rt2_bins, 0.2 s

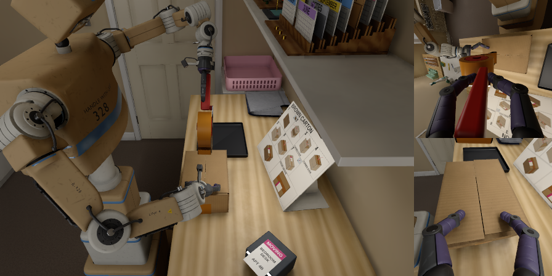R 408 -47 128, 14 78 -61, 98 -18 0, 67, tips 0 -42 146, 0 41 147. L 405 114 412, -5 -54 -84, 0 84 -54, 15, tips 0 15 145, 0 -17 146. Base. Camera 441 -752 872, -2 80 -60, 100 2 -2

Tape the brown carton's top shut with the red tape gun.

0 128 128 128 128 128 128 98 128 127 129 128 129 128 128 125 126 128 128 128 254 128 128 128 128 128 128 128 128 128
